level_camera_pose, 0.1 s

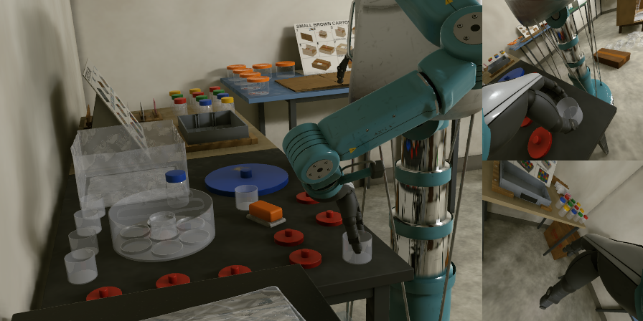R 362 320 1789, 0 100 0, -83 0 56, 96, tips 15 -12 123, 21 106 124, 4 106 125. L 170 420 846, 27 96 -5, -16 0 -99, 46, tips 15 -15 125, 24 -76 126, 6 -76 125. Base. Camera 1262, -2 31 95, 100 6 0
R591580697500600500417500556096t500500500i500500500m500500500 L543605462527596495484500401046t500500500i500500500m500500500 B500500500

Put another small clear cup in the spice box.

L543605462527596495484500401030t500497500i500502500m500501500
